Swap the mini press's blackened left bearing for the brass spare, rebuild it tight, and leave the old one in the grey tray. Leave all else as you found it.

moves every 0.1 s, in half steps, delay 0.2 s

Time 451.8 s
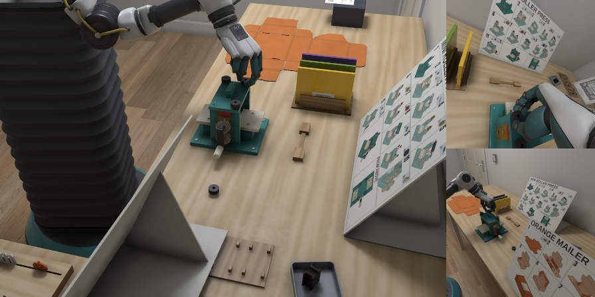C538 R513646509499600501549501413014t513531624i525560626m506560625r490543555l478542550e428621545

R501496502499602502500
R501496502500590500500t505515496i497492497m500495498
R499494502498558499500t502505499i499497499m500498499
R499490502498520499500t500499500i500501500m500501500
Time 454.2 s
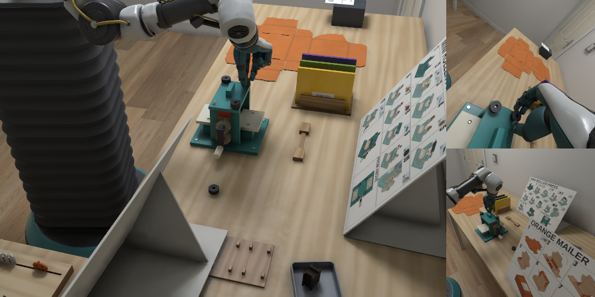C538 R514646510501600500528500596019t515527625i525561626m507561625r490540566l479539560e437605513

R494498498499574502500m500494500
R496496499500594500500t500507499i500495499m500497498r500500499l500501499
R496498501500604500500t501514497i499492498m499493496r500500497l500500498
R495500503500608500500t502520494i498489496m499490494l501500497
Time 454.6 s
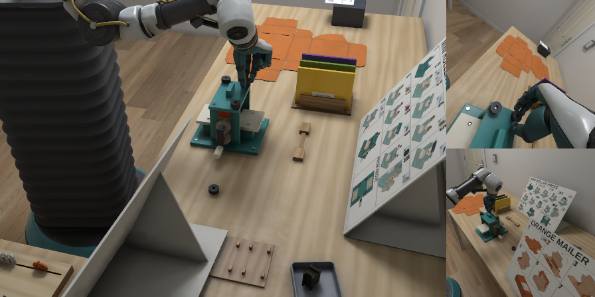C538 R514646509500600500557500582019t515527625i524562626m507559627r490540566l479539560e426615511

R497498503498610499500i498489496r500500497l501500497
R499498504498610499500m499489495r500500497
R499498504500610500500r500500497l501500497
R499496504500610500500r500500497
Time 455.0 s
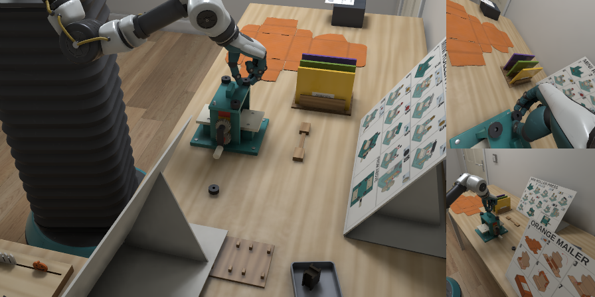C538 R514646509500600500596500526015t514530624i524560626m506559626r490540563l479539557e418623518

R499498504498612499500
R499496504498614499500m500491496r500501497l500500498
R498496506498614501500
R500496506498612501500
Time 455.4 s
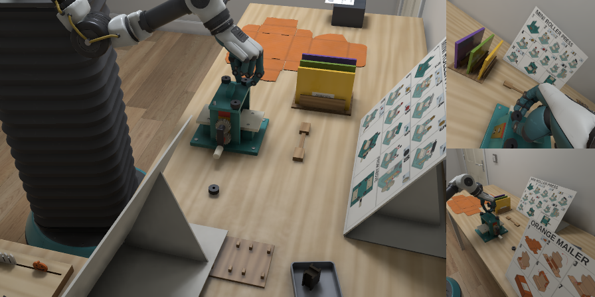C538 R514647509500600501585501447015t514529624i524560625m506558626r490540560l480539554e420626537

R501496504498614499500r500501498l500501499
R501496504498608499500
R503496505498602499500
R503494505500588500500t503513497i499493498m499493497
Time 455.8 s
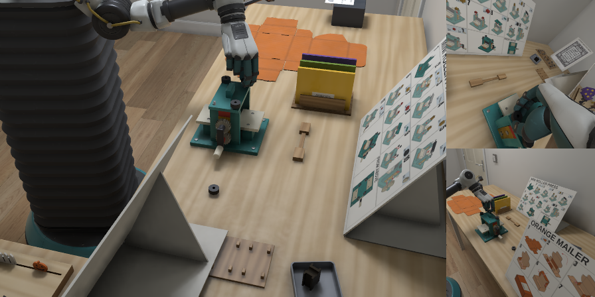C538 R513647509500600500508501400015t513529624i524560625m507559626r490541557l479540552e436614547

R501492504500556500500t501504499i500498499m500498499
R503490503500516500500t501498500i500501500m500501500r500500501
R501490502500466500500t501496500i500503500m500503500
R501490504501426498500t502495500i500506500m500505499l500500501
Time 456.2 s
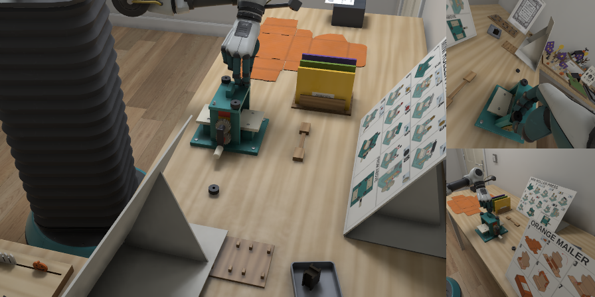C538 R513646509499600500458500409016t512529624i524560625m507560626r490542557l479540552e445603546

R496494505501404498500t502493500i500508500m500509499r500498503l500499502
R497496503501394498500t501498500m500509498r500497503l500499505
R498496501498390499500m500505499r500499506
R498496499498388499500m500501500
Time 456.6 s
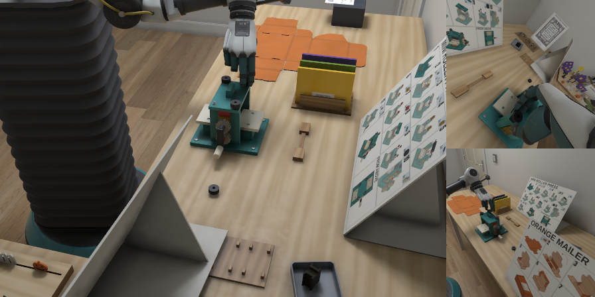C538 R514646510500600501513501401030t514523624i524567625m506568626r490540559l478539553e432618546

R498498499500388500500m500498501l501500502
R499498502500390500500r500500502
R499496504501390498500t501501500r500500502l500500502
R499496504502392499500
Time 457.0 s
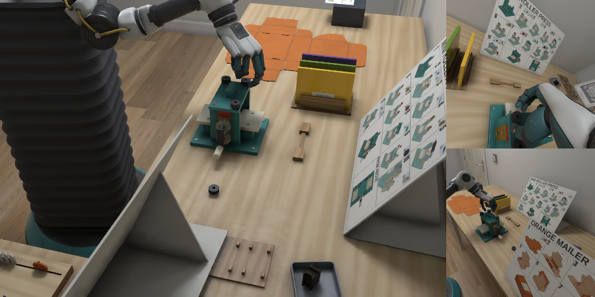C538 R514646509499600500582501443031t514524624i524569625m506570625r490540564l479539558e420626536

R498496501502392501500l500500501
R498496501502390501500i500498500m500498500
R499496502502390501500t500504500i500495500m500494500
R499496502502390501500i500495500
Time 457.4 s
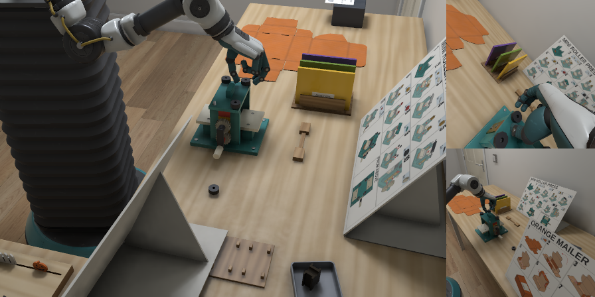C538 R514646509500600498598501521030t515524624i524569625m506569626r490540566l479539559e419623518

R498494499504392501500i500494500m500494500
R498494501504400501500t500503501i500494500m500494500
R498494501502416501500t500503501i500494500m500494500
R497498503502450501500t500502500i499499499m500499499
